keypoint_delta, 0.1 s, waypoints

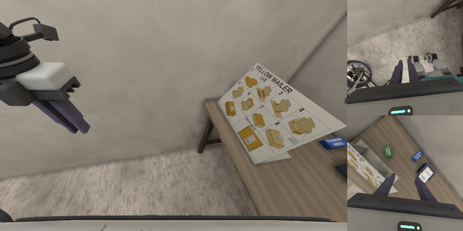R 565 224 240, 31 95 11, 73 -16 -66, 71. L -254 256 180, 0 100 0, 100 0 0, 17. Base. Head 0 49. Camera 1324, 0 75 66, 100 0 0

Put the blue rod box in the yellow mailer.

R525501507513498503505496495 L500500500500500500500499500 B499500500 E501500
